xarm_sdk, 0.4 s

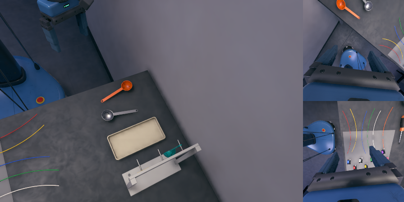R 483 71 246, 9 16 -98, 96 25 13, 94. L 301 421 180, 24 0 -97, 53 -84 13, 94. Base. Camera 761 433 682, -36 27 -89, 34 93 15
right.set_servo_cartesian([483.0, 70.7, 246.2, 172.5, -7.6, 105.9])
right.set_gripper_position(850)
left.set_servo_cartesian([300.7, 420.5, 179.7, 172.3, -11.4, 34.0])
left.set_gripper_position(850)
base.move(0.0, 0.0, 0.0)

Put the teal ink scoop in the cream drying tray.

right.set_servo_cartesian([483.1, 70.7, 246.2, 172.5, -7.6, 105.9])
left.set_servo_cartesian([300.9, 420.5, 179.7, 172.3, -11.4, 34.0])
base.move(22.2, 6.6, 0.0)
